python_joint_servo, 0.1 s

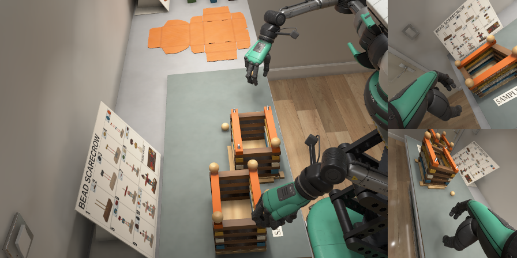R joints 113 95 -102 122 103 -57 -19, 427 -303 958, -1 2 -100, 73 69 1, 50, tips 15 14 124, 24 79 125, 6 79 125, -10 40 66, -22 39 59. L joints 140 89 -115 111 83 -71 24, 490 397 1050, 0 -1 -100, -100 1 0, 44, tips 15 -17 125, 24 -76 125, 6 -77 125, -10 -40 66, -22 -39 59. Torso joints 224. Base. Camera 624 978 1886, 4 -74 -67, -100 3 -10
right.servo_j([1.971, 1.651, -1.776, 2.131, 1.792, -1.001, -0.325])
right.gripper.move(0.050)
right.move_thumb(0.015, 0.014, 0.124)
right.move_index(0.024, 0.079, 0.125)
right.move_middle(0.006, 0.079, 0.125)
right.move_ring(-0.010, 0.040, 0.066)
right.move_little(-0.022, 0.039, 0.059)
left.servo_j([2.451, 1.551, -2.006, 1.942, 1.455, -1.241, 0.411])
left.gripper.move(0.044)
left.move_thumb(0.015, -0.017, 0.125)
left.move_index(0.024, -0.076, 0.125)
left.move_middle(0.006, -0.077, 0.125)
left.move_ring(-0.010, -0.040, 0.066)
left.move_little(-0.022, -0.039, 0.059)
torso.move(0.224)
base.move(0.000, 0.000, 0.000)

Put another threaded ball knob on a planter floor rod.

right.servo_j([1.929, 1.644, -1.794, 1.895, 2.049, -1.124, -0.896])
right.move_ring(-0.009, 0.040, 0.065)
right.move_little(-0.021, 0.039, 0.059)
left.servo_j([2.451, 1.550, -2.006, 1.942, 1.454, -1.241, 0.412])
left.move_thumb(0.015, -0.016, 0.124)
left.move_ring(-0.010, -0.040, 0.065)
left.move_little(-0.021, -0.039, 0.059)
